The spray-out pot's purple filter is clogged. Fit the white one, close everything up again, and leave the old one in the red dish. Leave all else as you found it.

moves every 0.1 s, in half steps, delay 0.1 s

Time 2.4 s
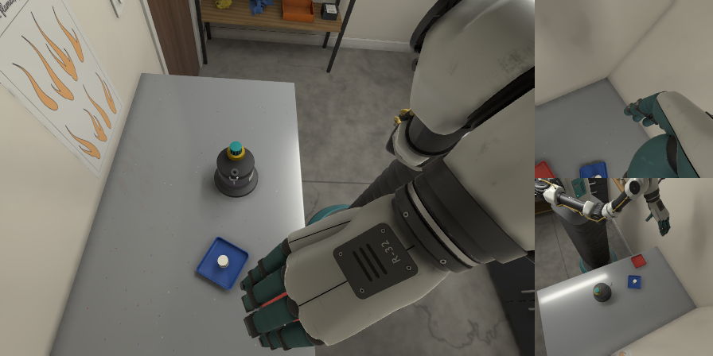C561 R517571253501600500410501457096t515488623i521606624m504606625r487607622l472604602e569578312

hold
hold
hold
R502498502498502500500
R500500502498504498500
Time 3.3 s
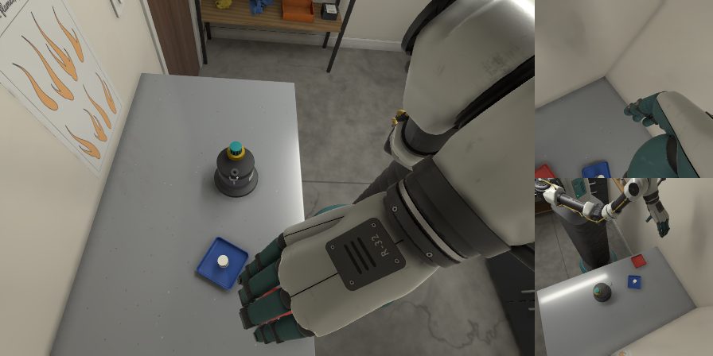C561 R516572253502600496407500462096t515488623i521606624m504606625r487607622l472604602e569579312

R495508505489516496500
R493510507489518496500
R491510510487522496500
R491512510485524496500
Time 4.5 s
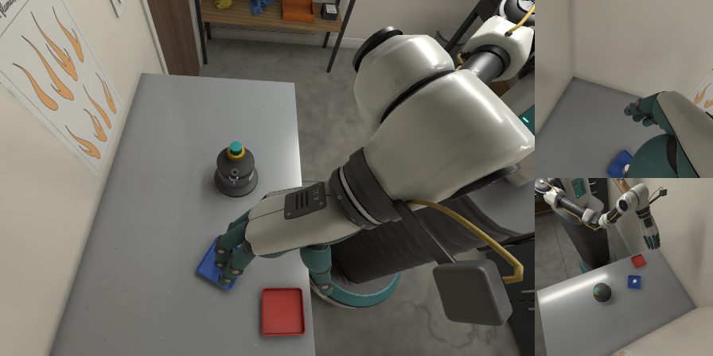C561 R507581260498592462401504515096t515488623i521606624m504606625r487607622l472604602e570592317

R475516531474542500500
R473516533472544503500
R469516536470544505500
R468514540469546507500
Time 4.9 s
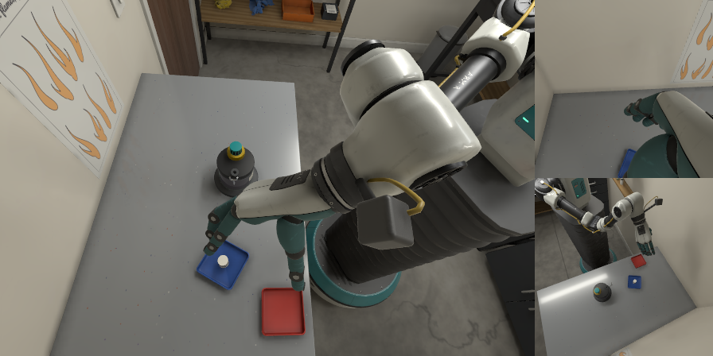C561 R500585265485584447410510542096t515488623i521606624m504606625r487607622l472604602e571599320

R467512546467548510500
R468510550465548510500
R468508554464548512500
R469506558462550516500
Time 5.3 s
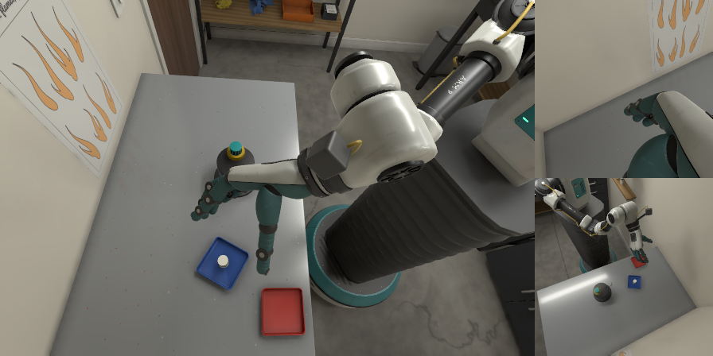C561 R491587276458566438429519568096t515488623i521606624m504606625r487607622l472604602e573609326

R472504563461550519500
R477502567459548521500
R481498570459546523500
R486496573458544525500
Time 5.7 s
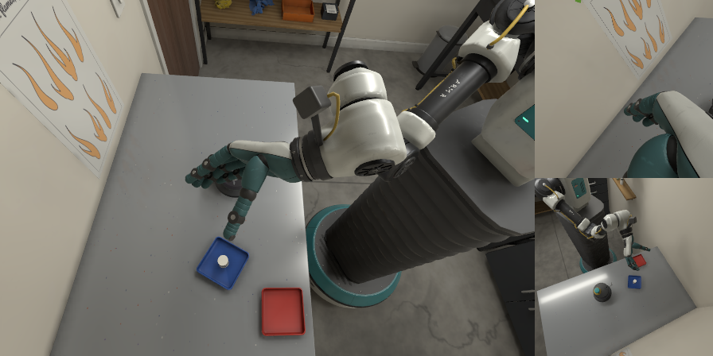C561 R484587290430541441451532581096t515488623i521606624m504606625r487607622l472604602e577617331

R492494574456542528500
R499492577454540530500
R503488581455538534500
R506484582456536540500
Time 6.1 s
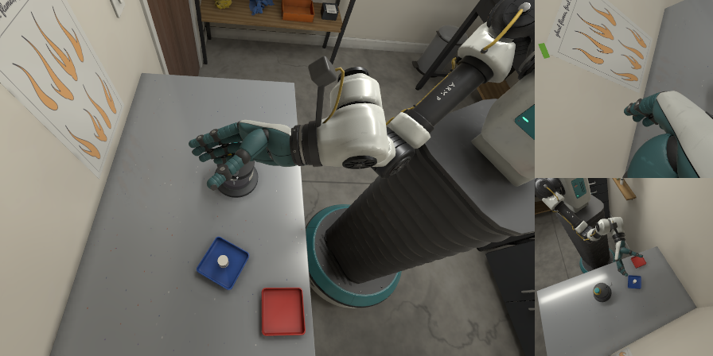C561 R482585306411508456465549580096t515488623i521606624m504606625r487607622l472604602e581625338

R506480582463532547500
R503474568479522554500
R497470543503510554500
R492472512524500549500
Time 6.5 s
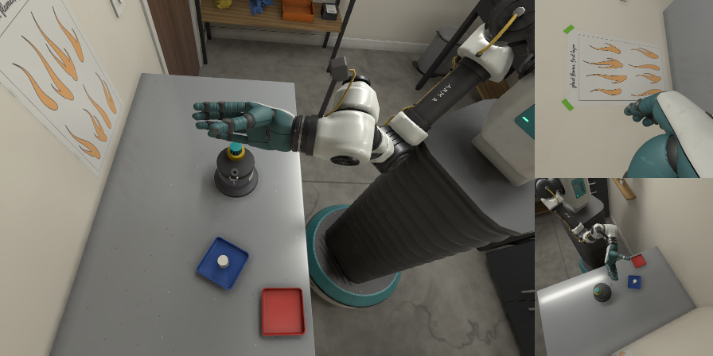C561 R482580320408474471462552576096t515488623i521606624m504606625r487607622l472604602e586631344

R490478488539494540500
R491486471547490537500
R495494460551488536500
R500504453553486536500
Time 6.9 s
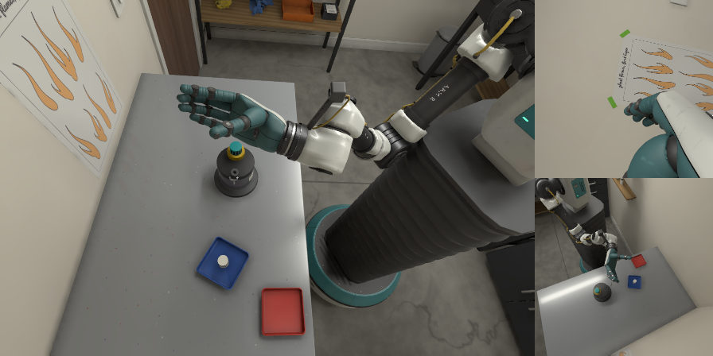C561 R479576315421458455446511584096t515488623i521606624m504606625r487607622l472604602e589635351

R507514446554484534500
R514520441554480532500
R522522438554478532500
R528520437550474534500
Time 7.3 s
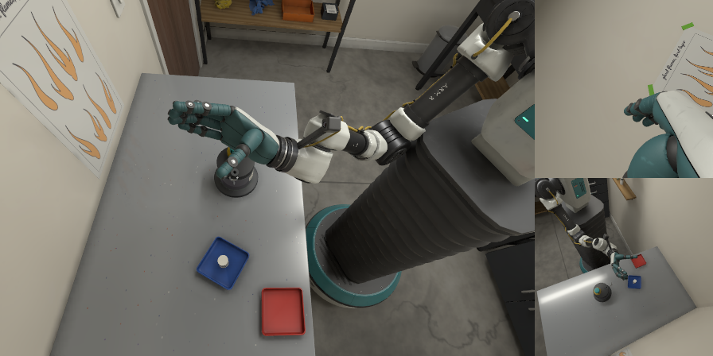C561 R482580303438463431438469572096t515488623i521606624m504606625r487607622l472604602e591637355

R534514438548472533500
R538512437545470529500e501502506
R537508445541470526500e500498500
R534512450539470516500e499498494
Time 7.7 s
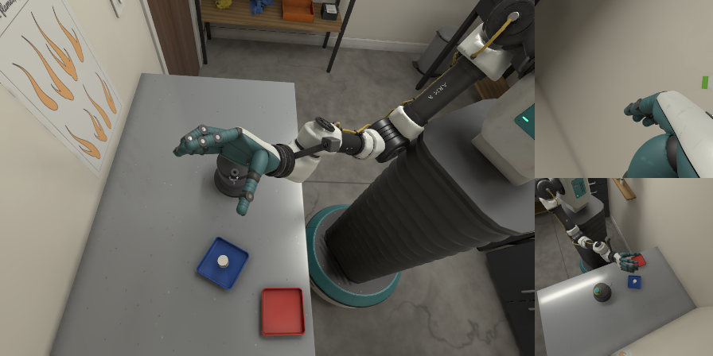C561 R488584292457475413437440549096t515488623i521606624m504606625r487607622l472604602e591638356

R529518457540474510500
R524526464541476503500
R519536470542480499500
R513544478545484492500
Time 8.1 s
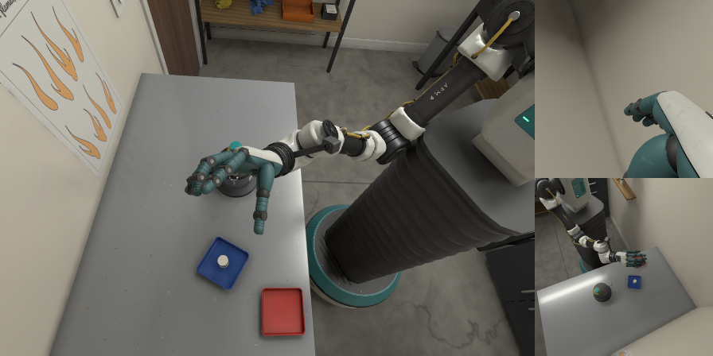C561 R495591283477502403434426514096t515488623i521606624m504606625r487607622l472604602e590637354

R508550485544488487500
R503554495544494483500
R499558506543498479500
R496558515542504475500
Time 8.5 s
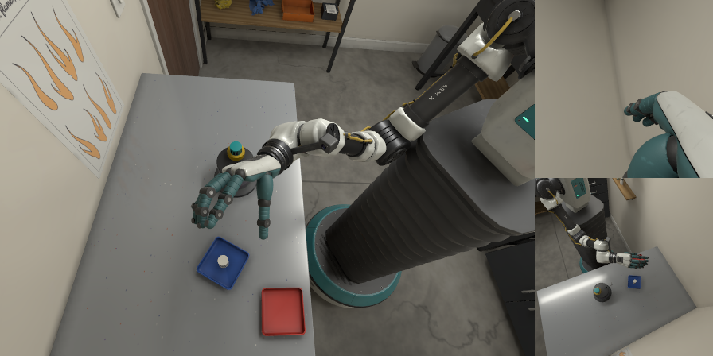C561 R495602281484530406427432491096t515488623i521606624m504606625r487607622l472604602e590636353

R494558525542508473500
R493556534540514471500
R491552542538518471500
R492548548536522472500
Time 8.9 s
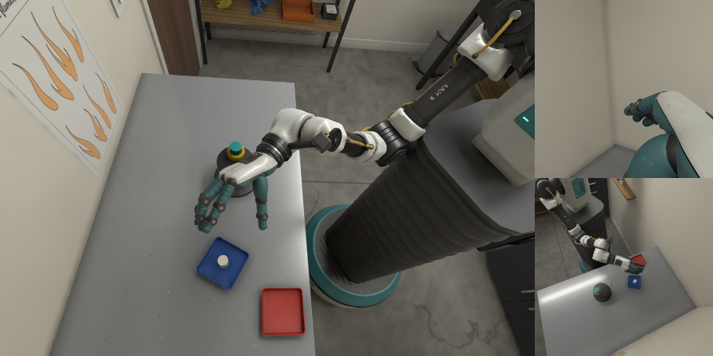C561 R494615287487558419415452480096t515488623i521606624m504606625r487607622l472604602e589636352

R493544554534526470500
R495538558532530470500
R498532561528532473500
R503526566526534473500
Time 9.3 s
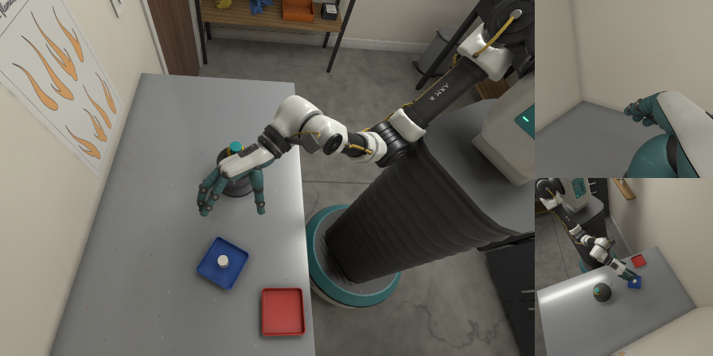C561 R492626301487578439403477491096t515488623i521606624m504606625r487607622l472604602e588635350

R505522568524536476500
R507516568523538478500
R509512565521540480500
R513508565519540481500
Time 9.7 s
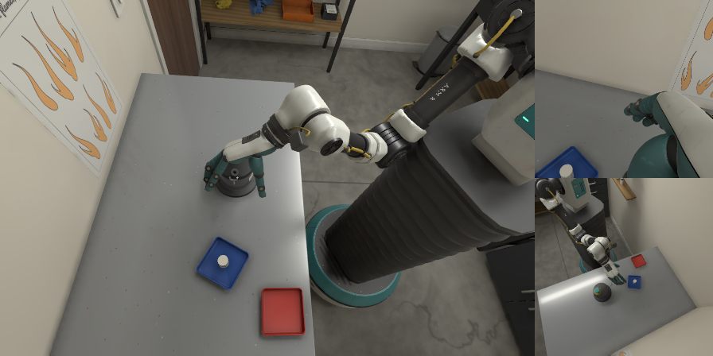C561 R492630314487587453401491511096t515488623i521606624m504606625r487607622l472604602e588634350

R514504562517538483500
R516500560514538486500
R519496556512538488500
R521494551512536490500
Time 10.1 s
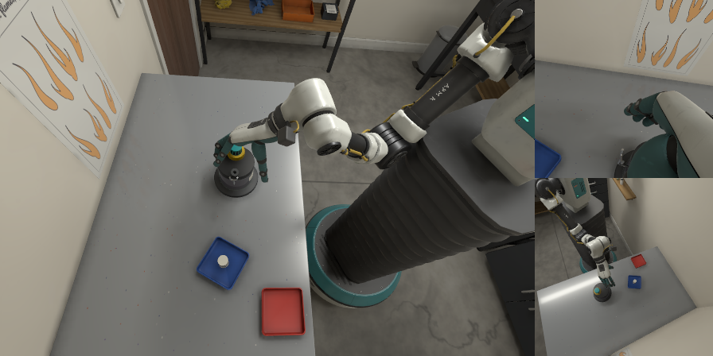C561 R495632329486593467408500540096t515488623i521606624m504606625r487607622l472604602e588634349

R522492547511534490500
R522492545511534492500
R523490541509532492500
R522490535507530495500
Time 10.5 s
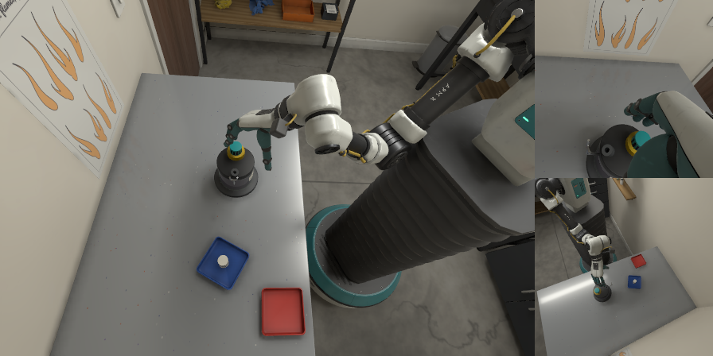C561 R499631338485596477421502561096t515488623i521606624m504606625r487607622l472604602e587633348

R521490531507526495500
R521490527506524497500
R520490523506522497500
R517490519504520497500
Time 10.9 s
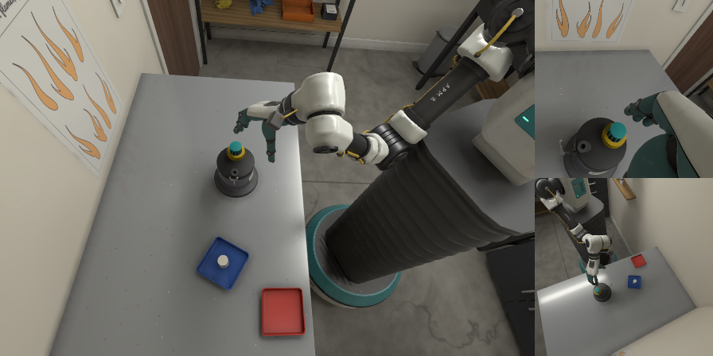C561 R502630344484597483431501572096t515488623i521606624m504606625r487607622l472604602e587633348

R515492516504516497500
R512492514504512499500
R510494511502510500500
R509494507502506500500
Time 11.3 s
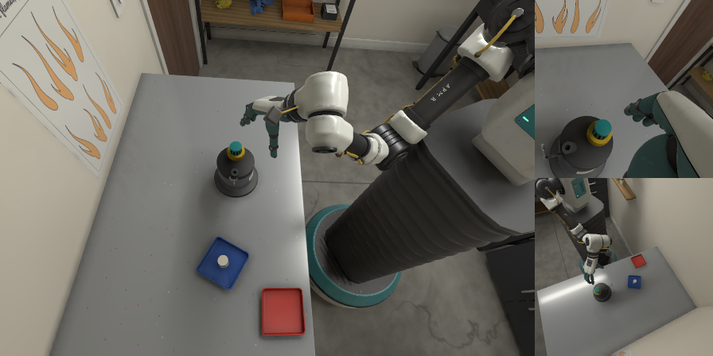C561 R504629348483598487439500579096t515488623i521606624m504606625r487607622l472604602e587633347

R507494503502504500500
hold
hold
hold
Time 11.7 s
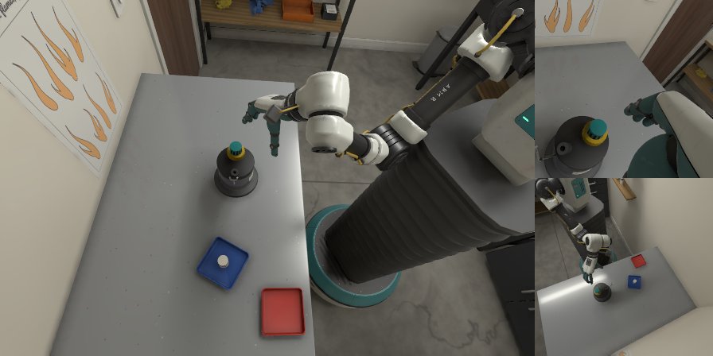C561 R505628348483598488441500581096t515488623i521606624m504606625r487607622l472604602e587633347

hold
hold
R506494497
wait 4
Rr500499500
Ri501500500m501500500r500480501l501492504
Ri502500500m502500500r501448487l503463506
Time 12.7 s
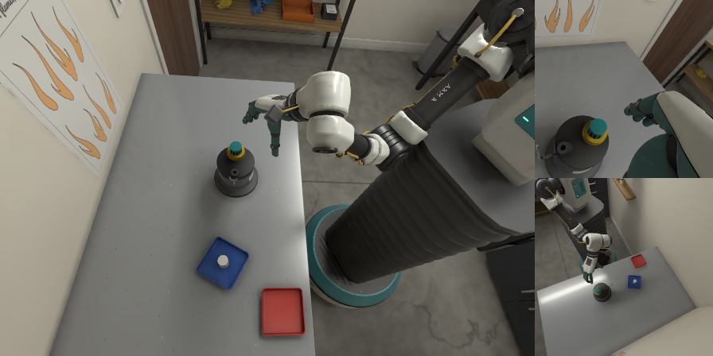C561 R505628348483598488441500581096t515488623i521606624m504606625r487606622l472604602e587633347

Rr502437457l507439486
Ri502500500r502456447l507445457
Rr502484459l505472452
Rr501498486l501496471
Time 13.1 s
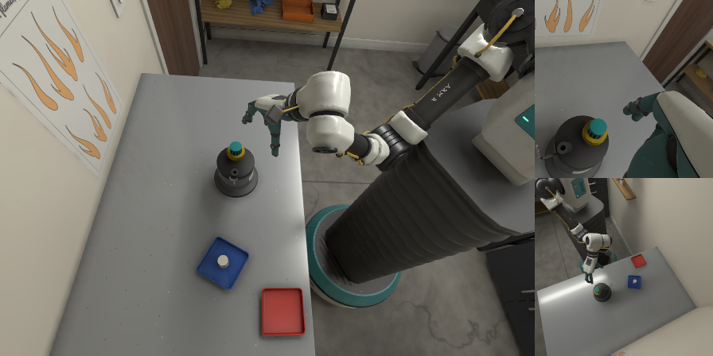C561 R505628348483598488441500581096t515488623i523605624m506606625r489540577l480539579e587633347

Rr500500498l500501491
Rt500505501i500493501m500494500r500500497l500500497
R498502502500504498500t500512501i500485501m500488500r500501496
R493510505502508498500t500512501i500486501m500488500l500500499
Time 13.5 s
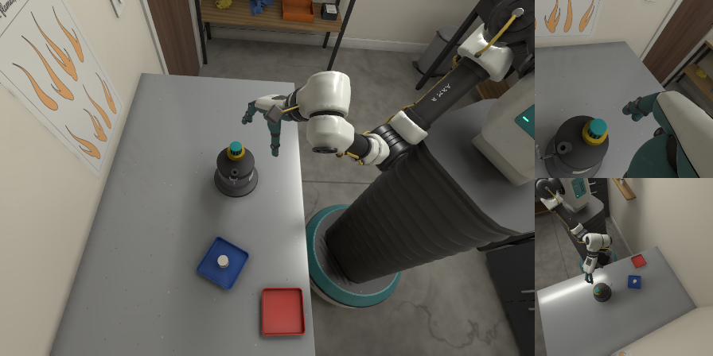C561 R505628348483598488441500581096t515490624i524601625m506603625r490540568l479539560e587633347

R483520509503514495500t500513500i500489500m500488500
R476528512505520493500t500505500i500496500m500495500
R468536517506526489500t500506500i500496500m500495500
R463544520506530487500t500503500i500501500m500499500
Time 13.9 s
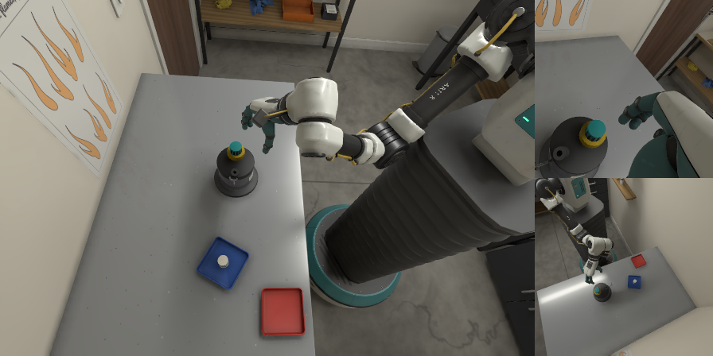C561 R501633351486599492451500587071t515504624i524588626m506591625r490540566l479539560e583631349

R461548523506532487500t500509500i500497500m500497500r500500499l500500499
R461546523506532487500t500502500i500499500m501497500r500499500l501500500
R465542520504528489500t500507500i500496500m500496500r500500499l500500499
R470534517503524491500t500498500i500500499m500498500r500500501l500500501
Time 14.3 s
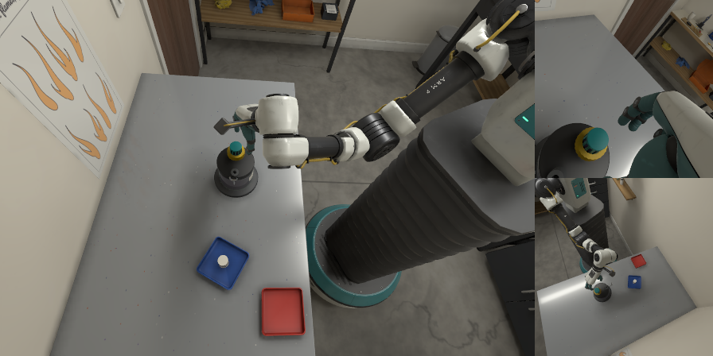C561 R494642355494600498468500595062t515510624i524586626m506588625r490540566l479539559e576627350

R480526512501518494500i500501500
R487514508501514496500
R496504503t500498500i500501500
hold
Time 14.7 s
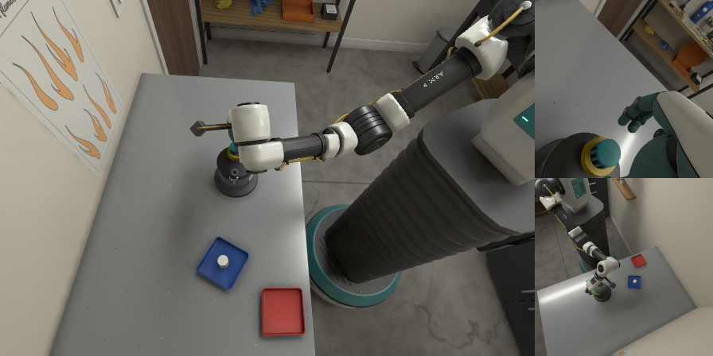C561 R489648358499600500482500598063t515508624i524587625m506586625r490540567l479539560e570621351

hold
R504510499500500500500t500502500i500499500m500499500r500500499
R502524500500504498500t500504500i500495500m500496500
R504540499502506498500t500507500i500496500l500500499
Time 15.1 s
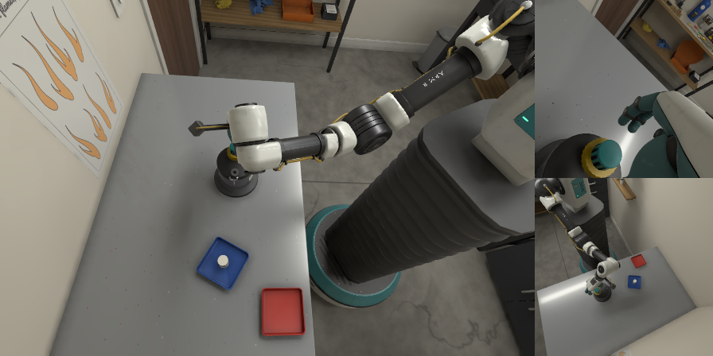C561 R489649358499600500483500598063t515508624i524586625m506586625r490540567l479539560e569621351

R502542500502506500500t500504500i500495500m500496500
R504538497500504500500t500504500i500495500m500495500
R504526497t500504500i500495500m500495500
R504514499500502500500i500495500m500495500l501500500
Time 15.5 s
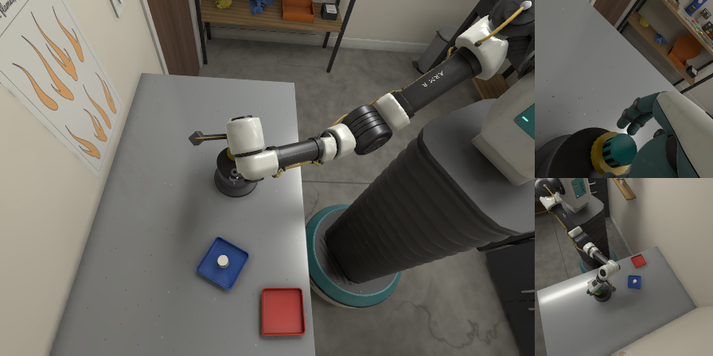C561 R489658358501600500486500599052t515513624i524580625m506581625r490540566l478539559e570622351

Rt500504500i500495500m500495500
Rt500499500i500500501m500495500
Rt500504500i500498500m500498500
R504500497t501516498i499493499m500494498r500500498l500500499
R504502497500496500500t502527494i499487497m500489496r500500497l500500497
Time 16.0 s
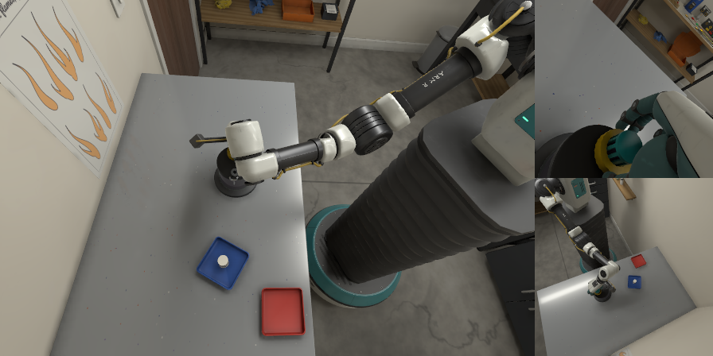C561 R489660358501600500487500599047t515514625i524577626m506576626r490540566l479539559e570622351

R504502497500474500500t502530493i499487498m500487496
R502500500500452500500t503530492i499485497m500485496r500500497
R502500500498438502500t501529492i498484497m500486496r500500497l501501498
R500500498498436502500t498529492l501501498
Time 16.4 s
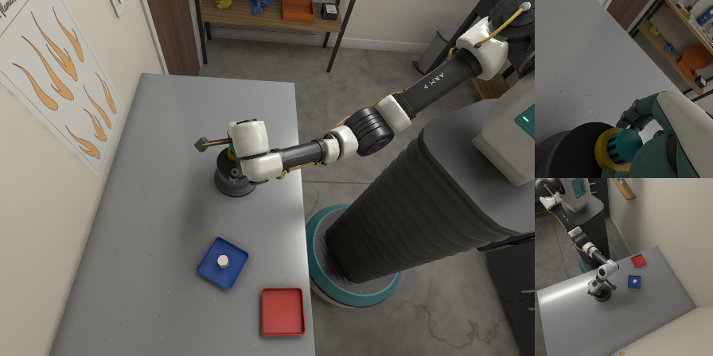C561 R489660358501600500472500596043t519517624i524577625m505574625r490540563l479539556e573625352

R500500498500456500500t495529492r500500497l501501498
Rl500500498
R499500496500494500500t495529492r500501497l500500498
hold
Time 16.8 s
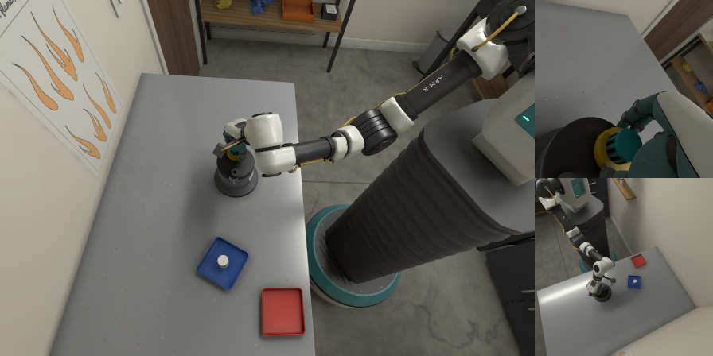C561 R489660358501600500446500584043t518517624i523576625m505574625r490540559l479540554e579630356

R502500498i500484497l500501498
R502500500500488500500
R502500500500472500500r499501499
R502500500500444500500
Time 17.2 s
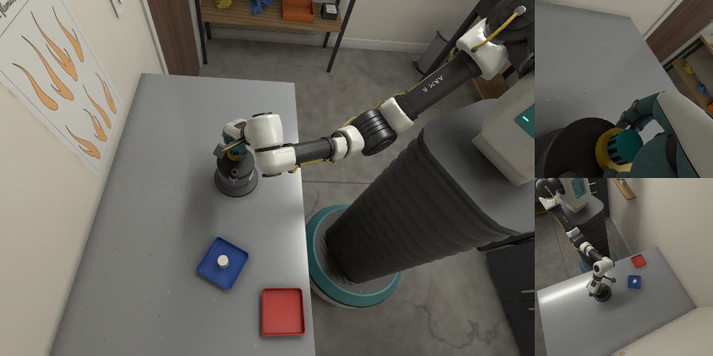C561 R489660358500600500444500583043t514518624i524576625m506575625r491541557l479541552e579631357

R502500500500414500500
R504500499500394500500r500501499l500501499
R504500499500384500500
R504502499500382500500t503529493r500502499
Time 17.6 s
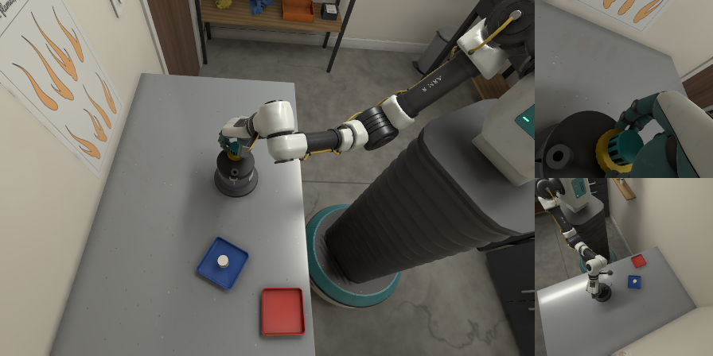C561 R489660358500600500411500545043t513517624i525575625m506575625r490542557l478541551e585636366

R504502499498382500500
R504500499498382498500
R504502499500382498500
R504502499500384500500t504529493m500485496
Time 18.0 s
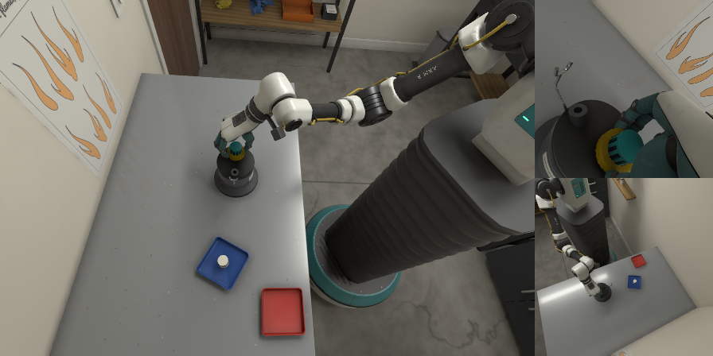C561 R489660358500600500410501457043t513517624i525576625m506575625r490543556l478542550e583632391

R504502499498388500500
R504502499498388498500
R504502499500388498500
R504502499500392498500t505529493i497485497
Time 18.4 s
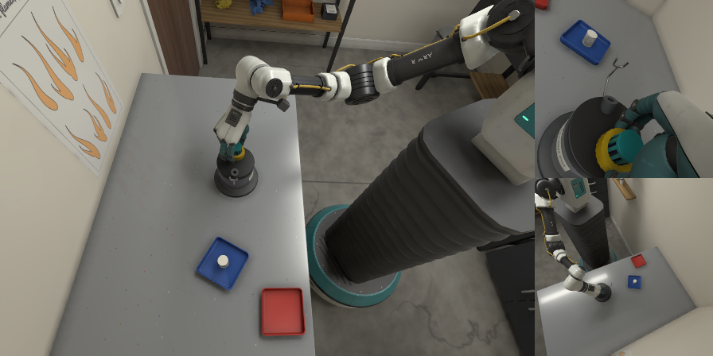C561 R489660358500600500464500407043t513517624i525576625m506575625r490543556l478542550e570622392

R504502501500406500500
R506502501500416500500
R506502501500426500500
R506502501500438498500
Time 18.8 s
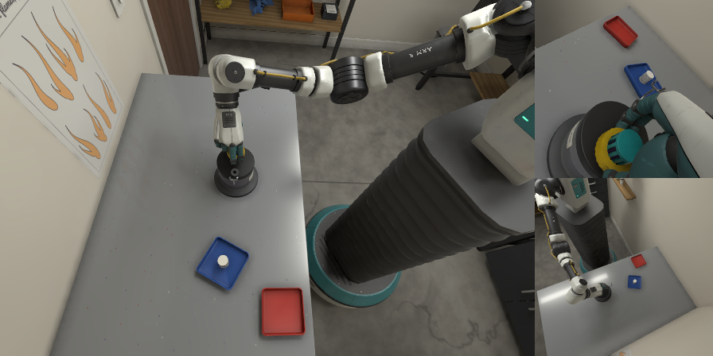C561 R488660358499600500526500403043t516517624i523576625m506575625r490543556l478542550e556609380

R506502501502452498500t501521495i499489498m500490497
R506500501502472500500t500506499i500497499m500497499
Rt500499500i500501500m500501500
Rt500497500i500503500m500503500
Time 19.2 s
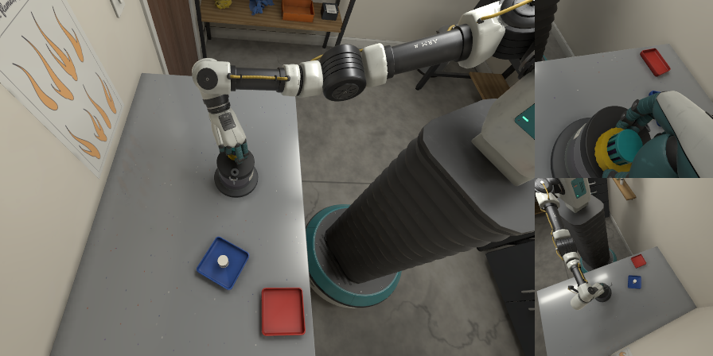C561 R488660358500600500551500414045t516516624i524577625m506575625r490543556l478542550e550599372

Rt500494500i500505500m500505500
R506498501t500494500i500506500m500506500r500499502l500499501
Rt499497500i500504500m501506500r500498506l501498505
Rt499500500i500501500m500502500r500498504l501497505
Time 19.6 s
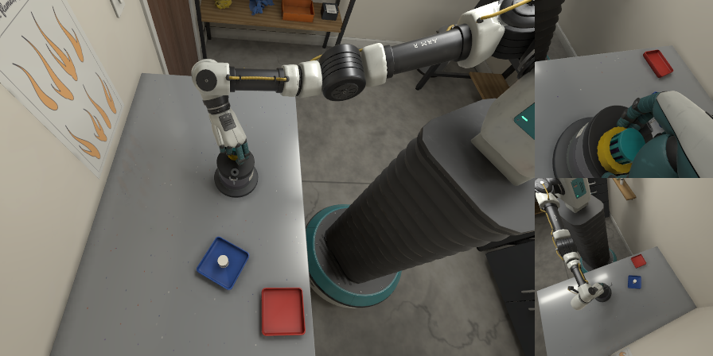C561 R489661358500600500552500414056t516511624i524582625m506581625r490543557l478541551e550599372

R506494499500504500500i500499500r500498506l501498506
R506496499500518500500r500499505
R504496501500536500500m500499500r500499505l500500503
R504496501500554500500r500500502
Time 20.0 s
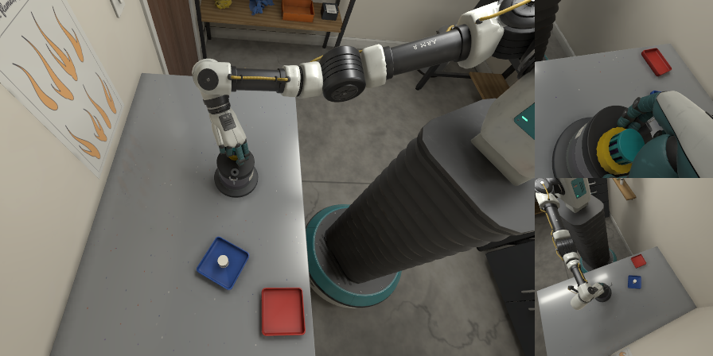C561 R489661358500600500545500411056t515511624i524582625m506582625r490540564l479539558e554606376

R504496499500566500500r500500501l500500502
R506498499500576500500
R506496497500588500500
R504496497500598502500
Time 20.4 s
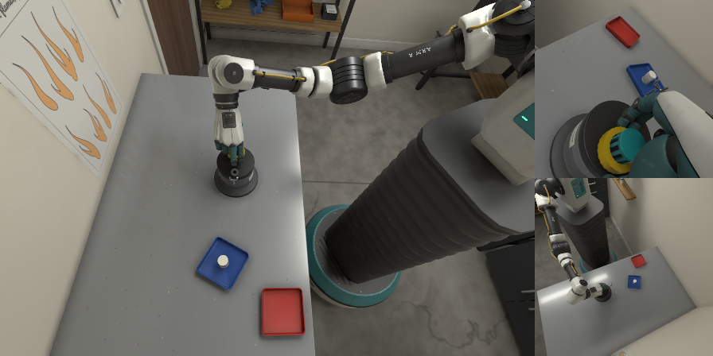C561 R489661358501600501507501400056t515511624i524582625m506582625r490540566l479539559e562616386

R504496497500604502500
R504496497498606500500
R501496496498610500500
R501496496500614500500
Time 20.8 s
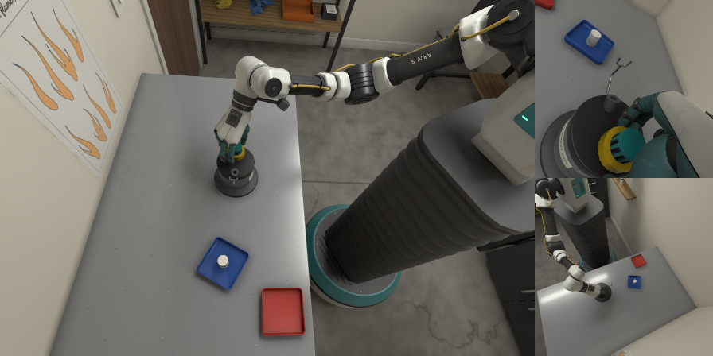C561 R489661358501600501442501419056t515511624i524582625m506582625r490540566l479539560e577627395

R502496498502616502500
R502496498502616500500
R502498498502618500500
R502498498502618500500
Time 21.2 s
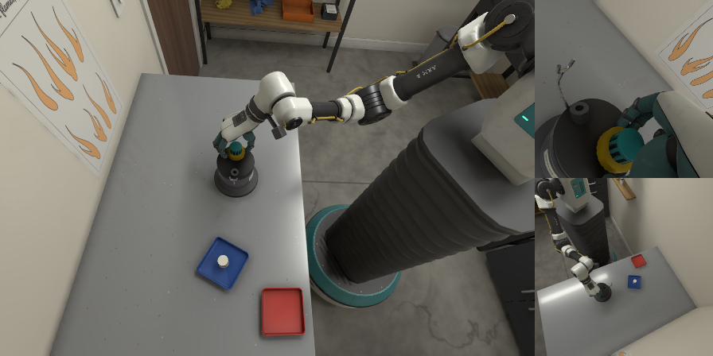C561 R489661358500600500401500484056t515511624i524582625m506582625r490540566l479539560e586636383

R502498498502618500500
R502498498502618500500
R502498498502618498500
R502498498502618498500
